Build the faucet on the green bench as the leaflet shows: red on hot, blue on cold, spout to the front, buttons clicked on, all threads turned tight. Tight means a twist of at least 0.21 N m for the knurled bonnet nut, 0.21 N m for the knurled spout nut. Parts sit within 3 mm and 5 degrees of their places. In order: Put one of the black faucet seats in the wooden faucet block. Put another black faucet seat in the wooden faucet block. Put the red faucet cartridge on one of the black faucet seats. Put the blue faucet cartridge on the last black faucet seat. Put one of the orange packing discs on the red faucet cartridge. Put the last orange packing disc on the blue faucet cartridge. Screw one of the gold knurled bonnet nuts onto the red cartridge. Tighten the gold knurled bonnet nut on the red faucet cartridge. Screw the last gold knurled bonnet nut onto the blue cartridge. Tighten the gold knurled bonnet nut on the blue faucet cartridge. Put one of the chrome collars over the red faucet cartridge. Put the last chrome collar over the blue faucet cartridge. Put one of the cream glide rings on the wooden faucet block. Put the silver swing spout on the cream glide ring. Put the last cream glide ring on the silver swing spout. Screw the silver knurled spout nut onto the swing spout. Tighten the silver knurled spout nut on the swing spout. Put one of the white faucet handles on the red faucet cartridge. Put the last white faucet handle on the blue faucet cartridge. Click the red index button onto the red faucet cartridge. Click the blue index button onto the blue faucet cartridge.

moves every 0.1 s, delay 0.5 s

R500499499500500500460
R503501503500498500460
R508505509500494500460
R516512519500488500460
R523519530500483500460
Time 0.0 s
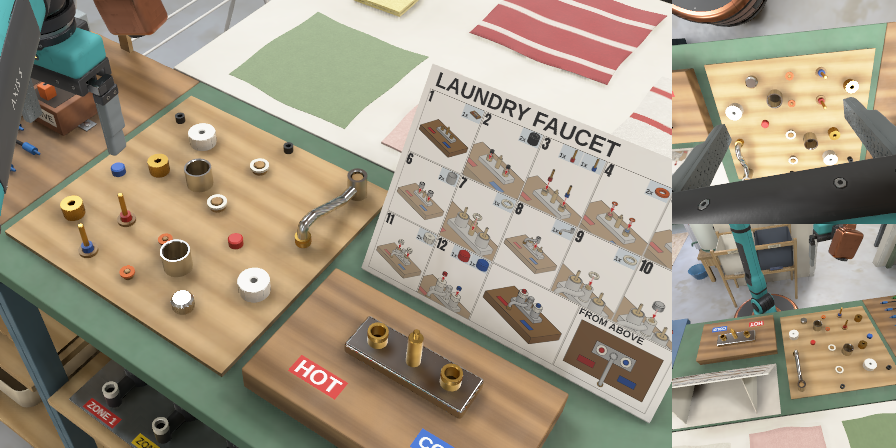C546 R427645428500600500411500547110

R529525538500478500460
R534528544500475500460
R536530546500473500462
R537531548501472500500
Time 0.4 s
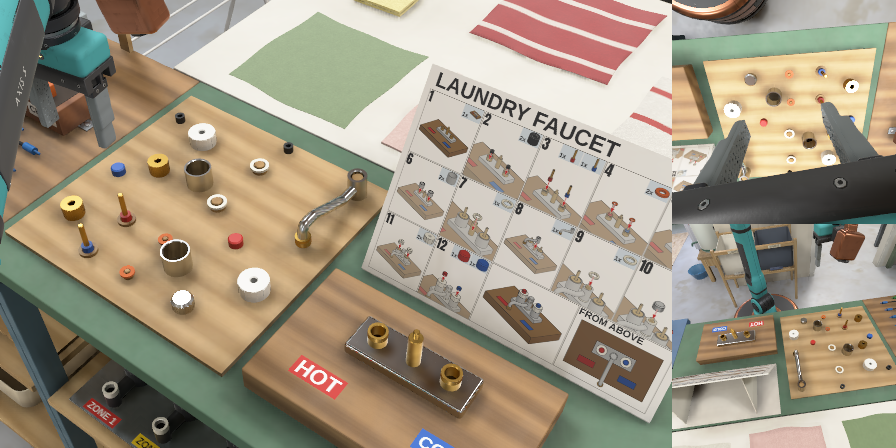C546 R428646430500600500410500543070

R537531548501472500500
R537531548501472500500
R537531548501472500500
R537531548501472500500
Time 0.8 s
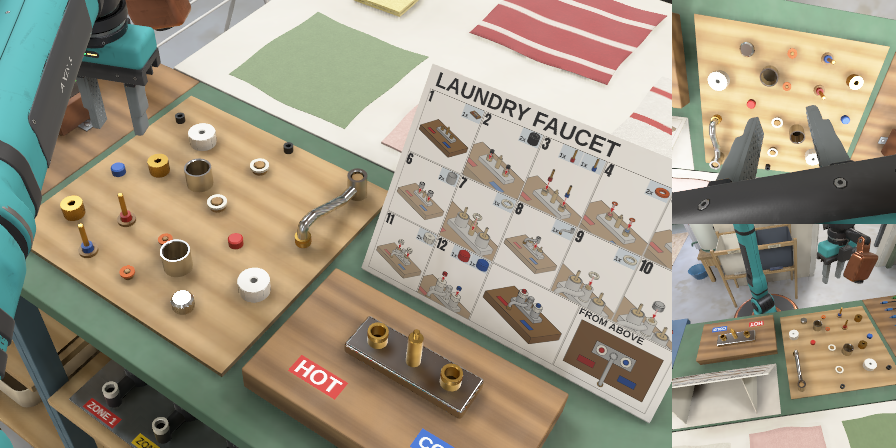C546 R437654443500600499402500520032

R537531548501472500500
R537530547500472499500
R537531547500471499500
R537531548500468500500
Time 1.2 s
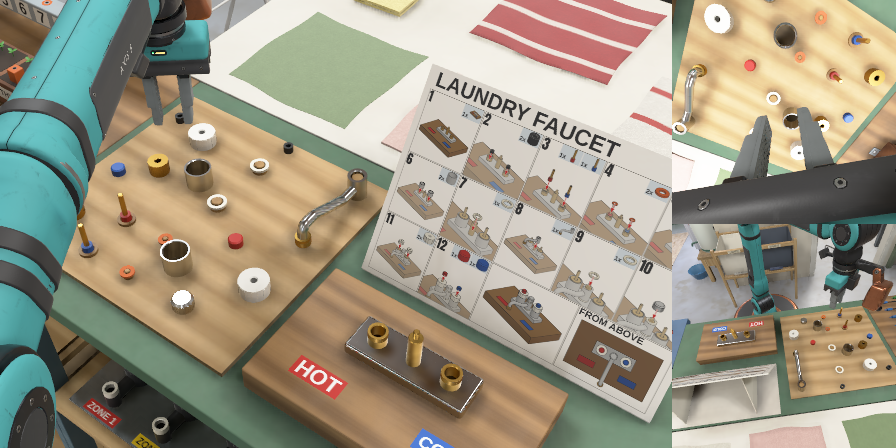C546 R449664459500600500401500488027

R536532547501465500500
R535532545501463500500
R532533541501470500500
R529534536500481500500
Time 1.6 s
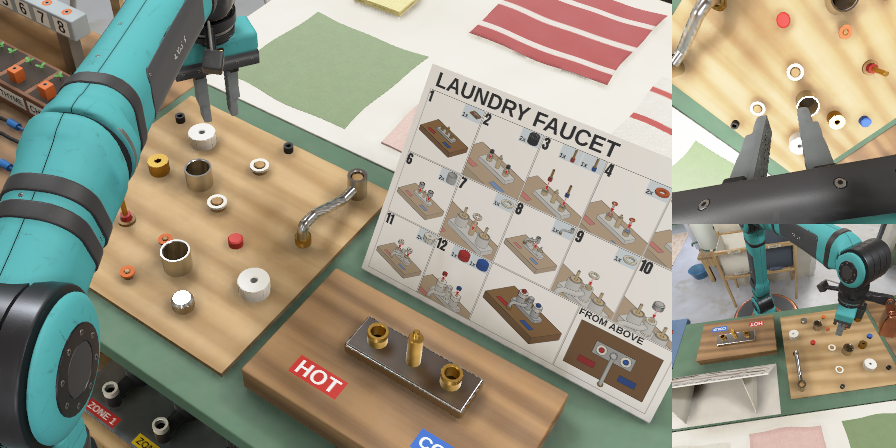C546 R461675475500600500410500457027

R522532528
R515526518
R508517509
hold
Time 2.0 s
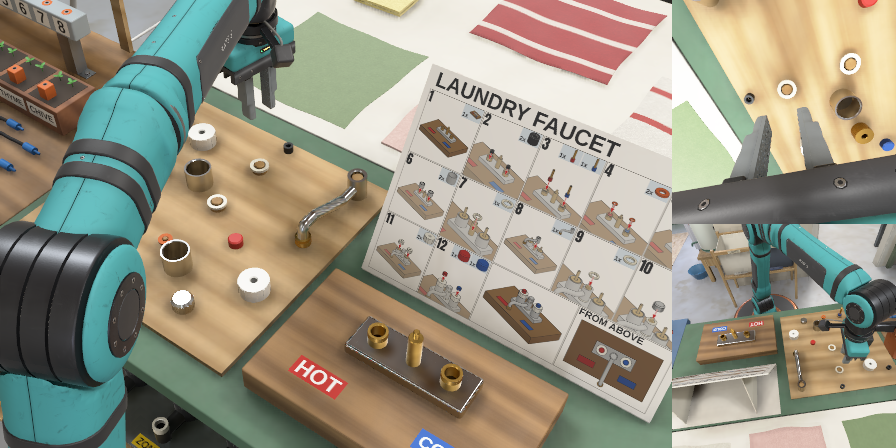C546 R473686490500600500433500426027

hold
hold
hold
hold
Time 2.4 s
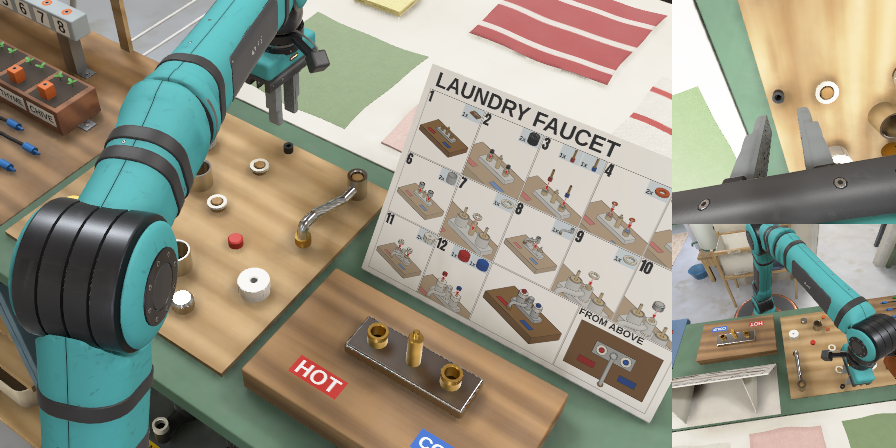C546 R480696500500600499442499419027

hold
R500498498
hold
R501497497
R501498498
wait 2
R500507500
R501516500
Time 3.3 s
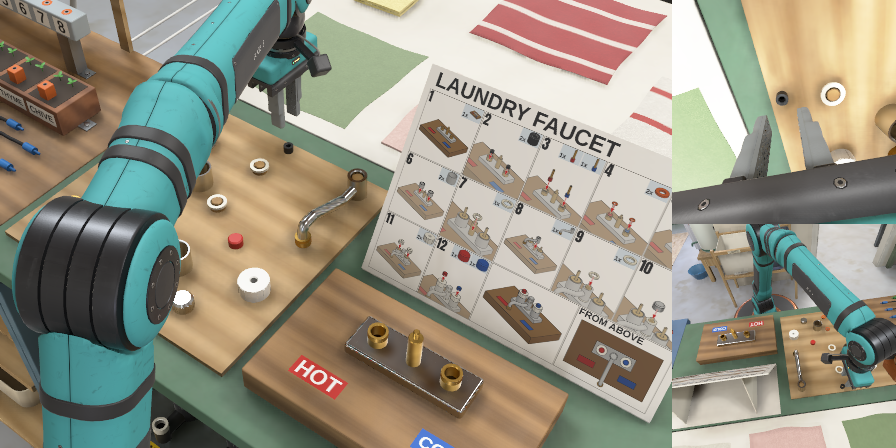C546 R480697500500600500442500419027

R501529501
R501536501
R501535500
R500528500
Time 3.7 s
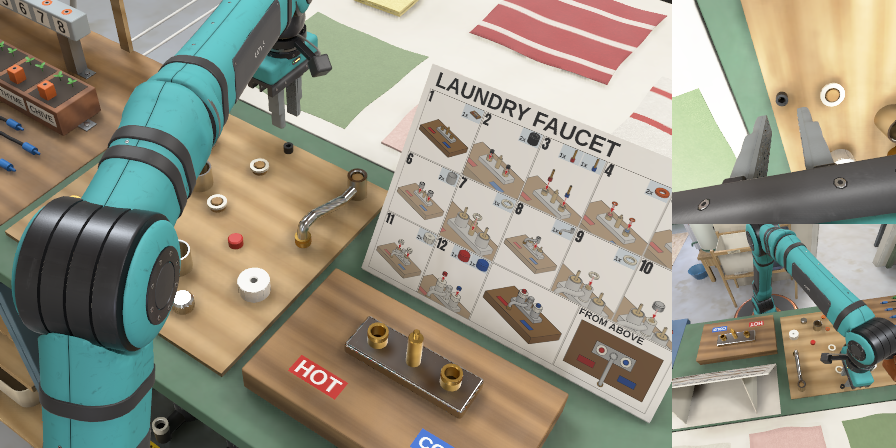C546 R480697500500600500442500419027

R500518499
R500510499
hold
hold
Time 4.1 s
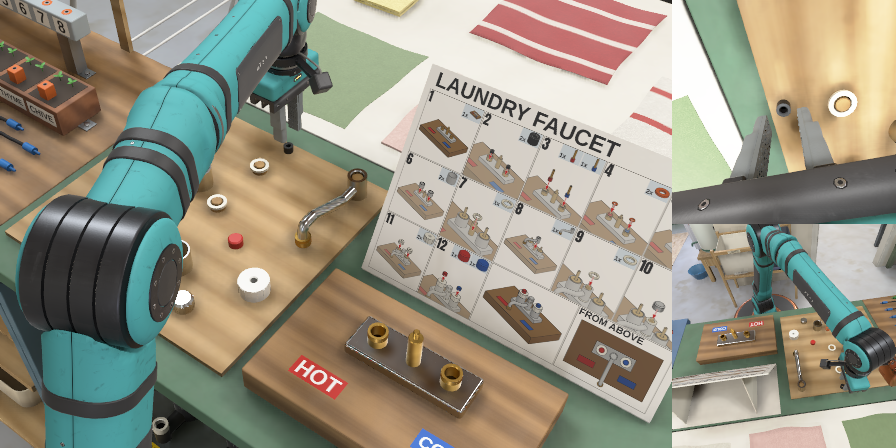C546 R481707501500600499442499419027

hold
R501498499501500500480
hold
hold
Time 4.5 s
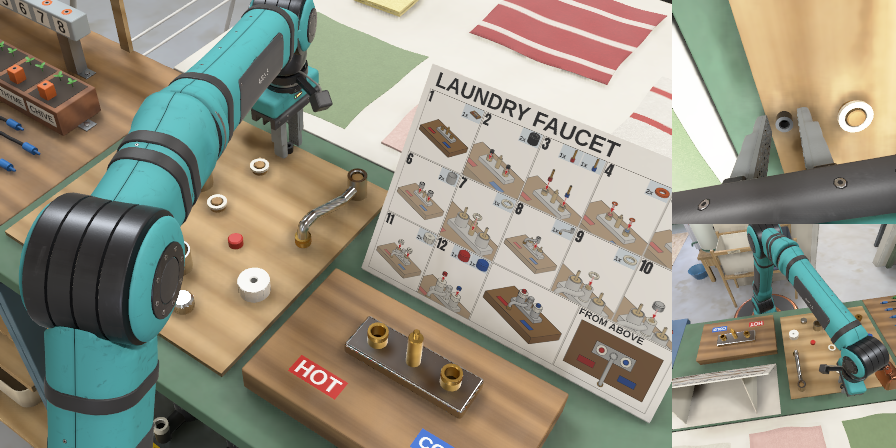C546 R481714501500600499442499419027

hold
hold
hold
R500489499
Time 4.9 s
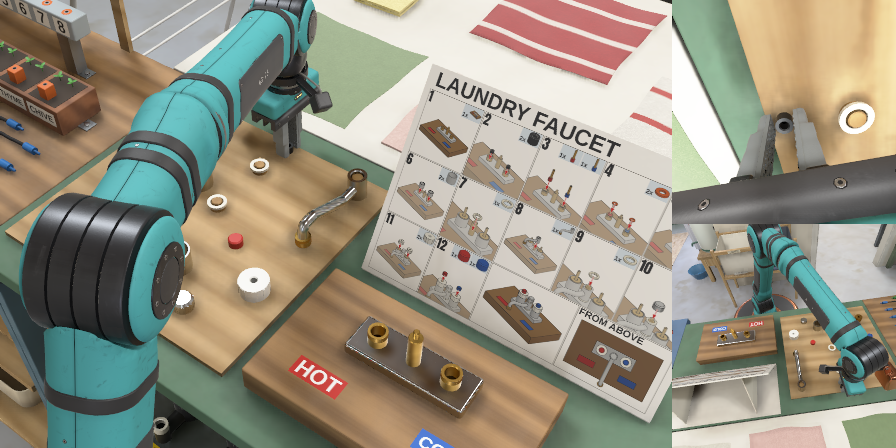C546 R481714501500600500442500419015

R500478499
R500461498
R501448495
R504440488
R507438478
R511445464
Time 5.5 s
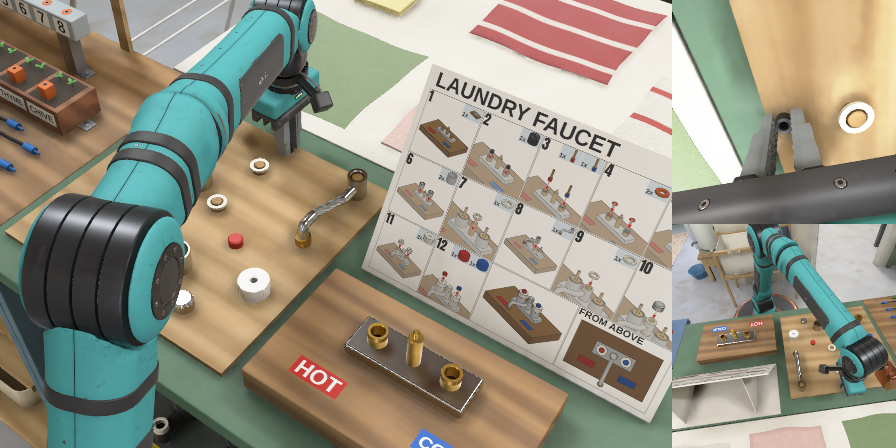C546 R481713501500600500442500419015

R515454451
R518468441
R520479435
R521488433
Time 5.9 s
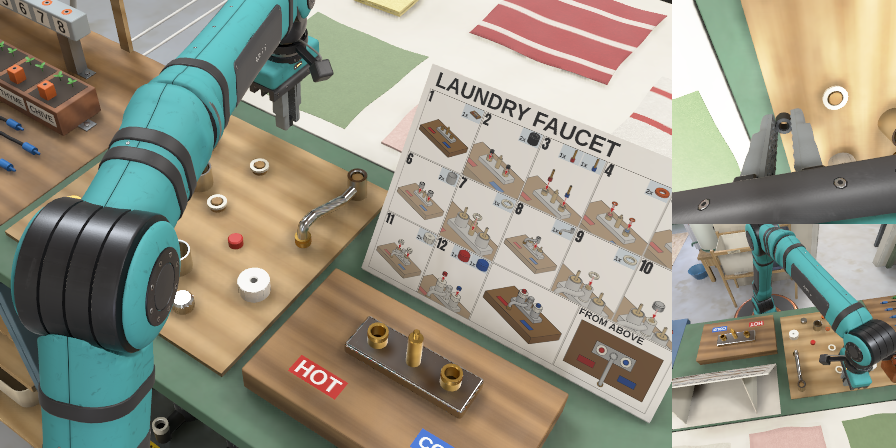C546 R481697499500600500442500419015

R521493431
R521495431
R521496431
R521496431
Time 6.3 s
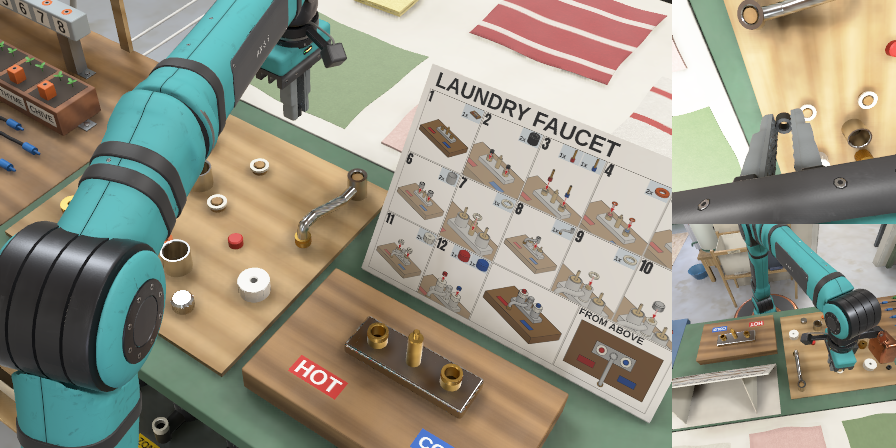C546 R486683484500600501442500419015

R521497431
R521497431
R521497431
R521496431
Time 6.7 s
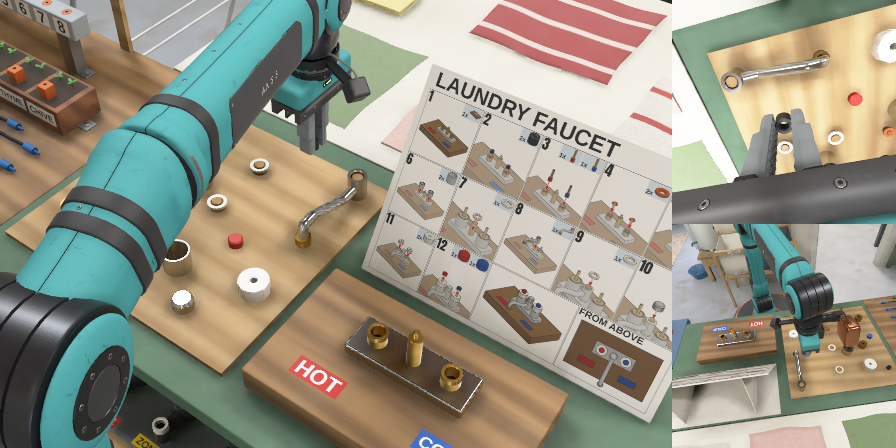C546 R493680462500600501442500419015

R521497431
R521498431
R520500432
R519505436
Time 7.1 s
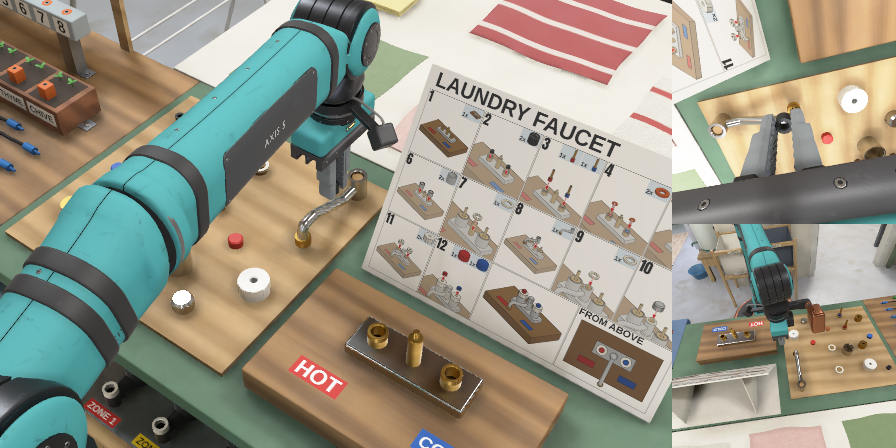C546 R500680440500600501442500419015

R517510444
R512515459
R508516475
R503512488
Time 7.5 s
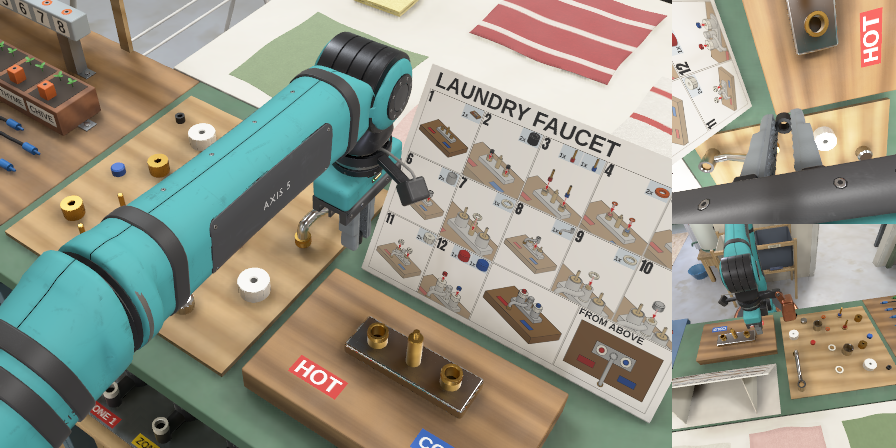C546 R507679418499600501442500419015

hold
hold
hold
hold
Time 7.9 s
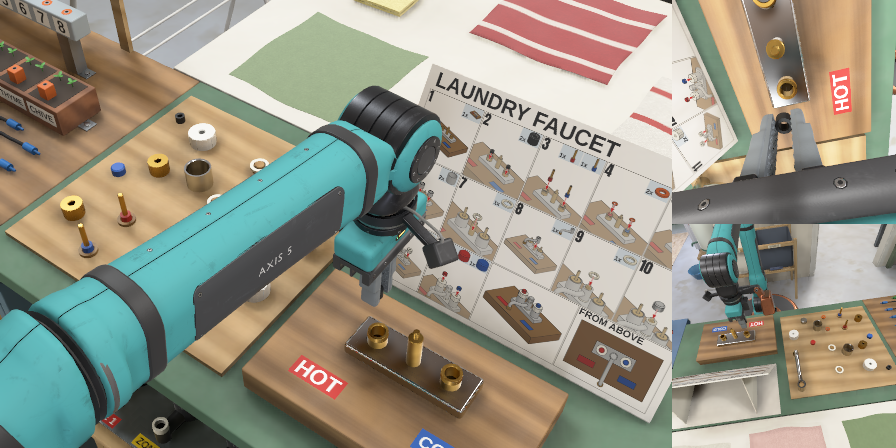C546 R512683400500600501442500419015

hold
hold
R499499500
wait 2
R499505500
R500511500
R500519500
R500523499
R499521499
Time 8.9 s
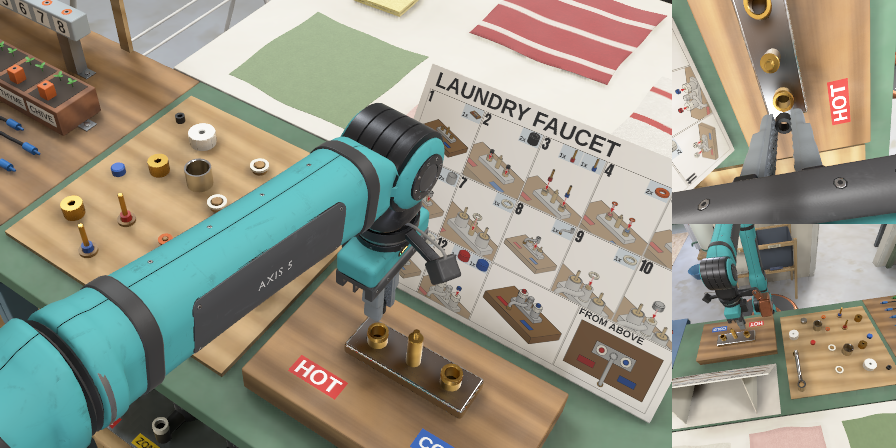C546 R513685399500600500442500419015

R499517499
R499510499
R500506499
R500504499
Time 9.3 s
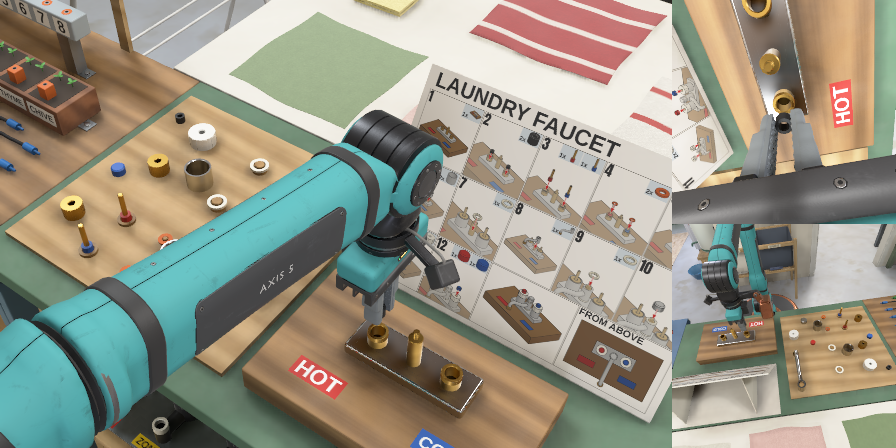C546 R513689399500600500442500419015

hold
R499502500
hold
hold
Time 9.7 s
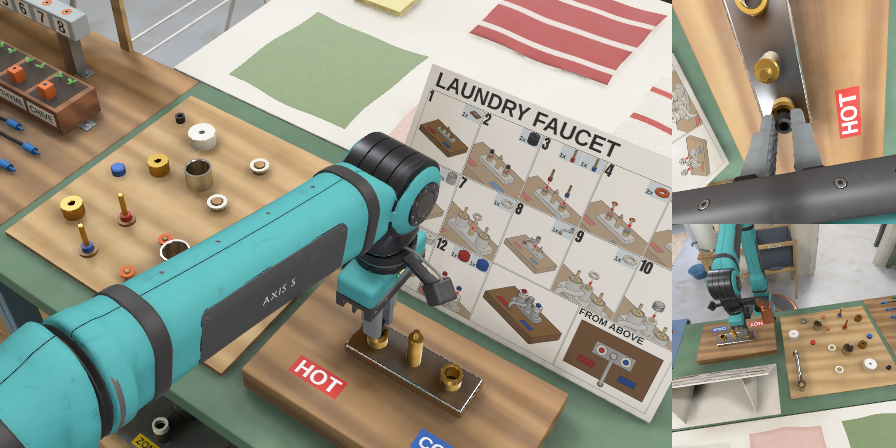C546 R513695399500600500442500419015

hold
R499500499500500500510
R499499499500500500509
hold
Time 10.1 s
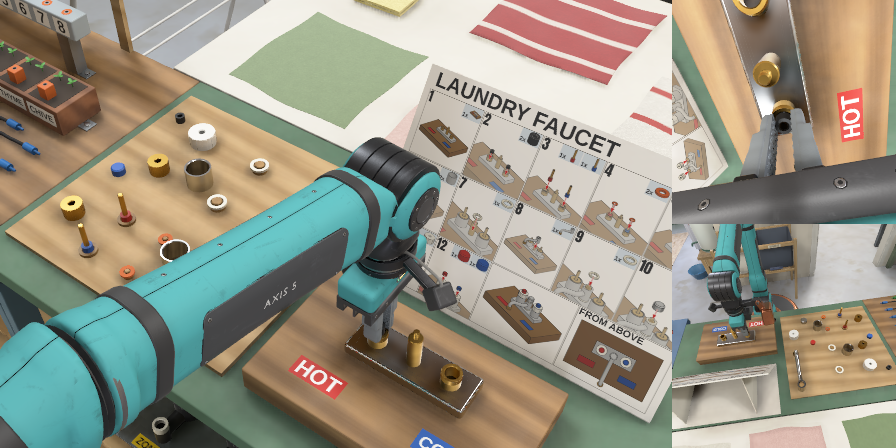C546 R513696399500600500442500419015

hold
hold
hold
R500489499
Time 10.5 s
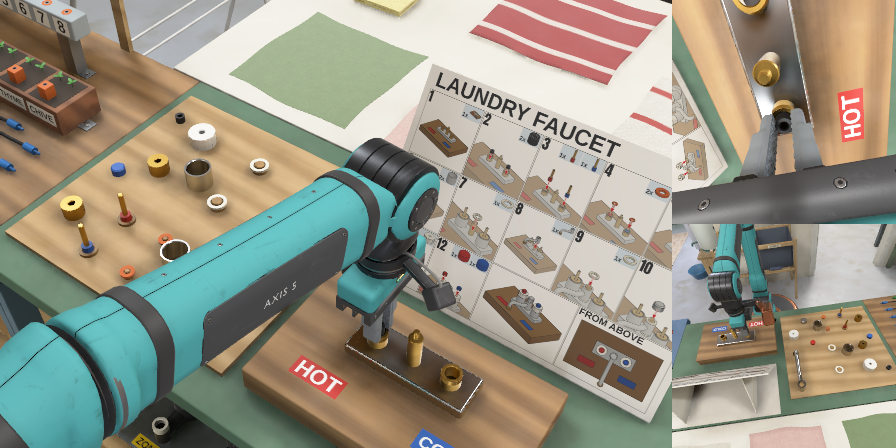C546 R513697399500600500442500419024

R499477500
R497460504
R492451511500500500503
R482455527
R472466542
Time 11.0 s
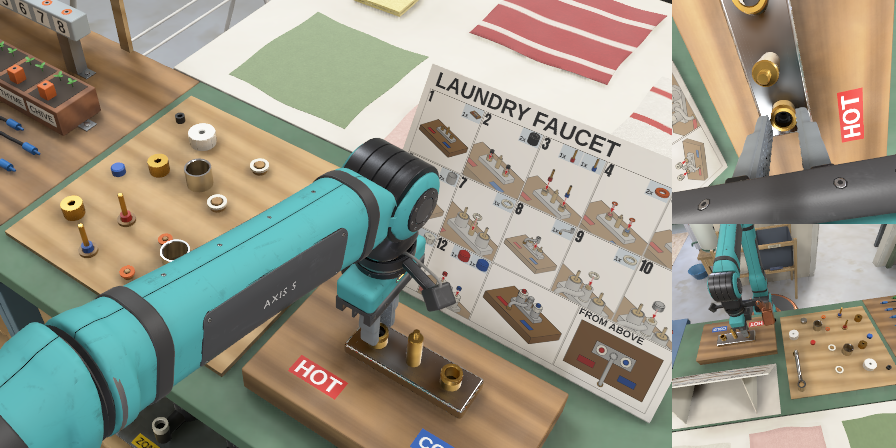C546 R513696399500600500442500419024

R464482555
R460492560
R458499562
R458503562
